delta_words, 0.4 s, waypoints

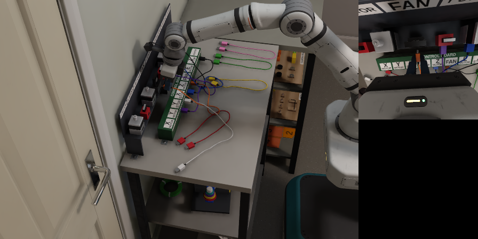R -108 1201 1277, -18 98 5, 25 0 97, 10. Base. Camera 1314, -4 73 68, 100 6 0

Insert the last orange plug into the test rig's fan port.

R left 4 up 1 away 1 tipright 1 close 10 B500500500
